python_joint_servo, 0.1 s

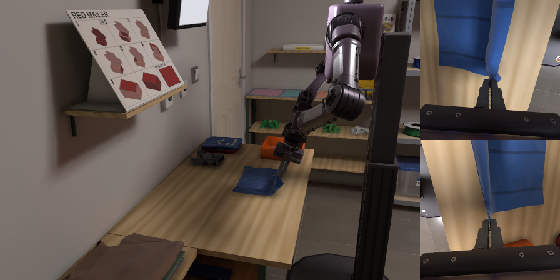R joints 15 41 -78 111 -20 -68 8, 278 -79 881, 28 1 -96, 96 2 28, 2. L joints -7 55 -55 116 -11 -58 -9, 275 184 882, 28 0 -96, -96 -2 -28, 2. Torso joints 936. Base. Camera 82 1639 1512, 31 -90 -32, -95 -31 -2
right.servo_j([0.269, 0.715, -1.363, 1.929, -0.345, -1.187, 0.147])
right.gripper.move(0.002)
left.servo_j([-0.126, 0.951, -0.960, 2.031, -0.194, -1.019, -0.159])
left.gripper.move(0.002)
torso.move(0.936)
base.move(0.000, 0.000, 0.000)

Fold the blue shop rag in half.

right.servo_j([0.227, 0.681, -1.212, 1.902, -0.480, -1.185, 0.153])
right.gripper.move(0.001)
left.servo_j([-0.111, 0.898, -0.852, 2.002, -0.372, -1.031, -0.092])
left.gripper.move(0.001)
